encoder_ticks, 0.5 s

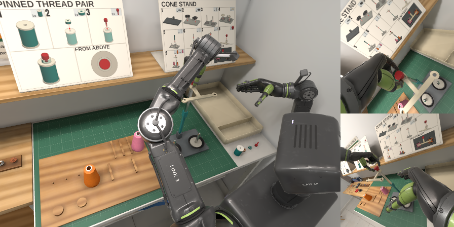R joints 26 51 37 127 98 -92 72, 358 -284 1183, 16 89 -42, 98 -18 0, 96, tips 15 -12 123, 21 106 124, 4 106 125, -13 107 122, -28 104 102. L joints 113 -1 -71 63 81 -85 34, 519 -117 1202, 1 0 -100, -85 53 -1, 20, tips 14 -22 124, 15 -71 125, 6 -44 71, -10 -40 65, -21 -39 58. Torso joints 379. Base. Camera 43 415 1681, 53 -48 -70, -56 -81 14
2343,2627,2469,3488,3161,996,2867,96,15,-12,123,21,106,124,4,106,125,-13,107,122,-28,104,102,3329,2038,1241,2764,2966,1077,2436,20,14,-22,124,15,-71,125,6,-44,71,-10,-40,65,-21,-39,58,379,0,0,2048

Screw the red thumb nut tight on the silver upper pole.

2343,2627,2468,3488,3161,996,2867,96,15,-12,123,21,106,124,4,106,125,-13,107,122,-28,104,102,3329,2038,1241,2764,2966,1077,2436,0,16,-32,123,16,-60,124,6,-44,72,-10,-40,64,-21,-39,59,379,0,0,2048
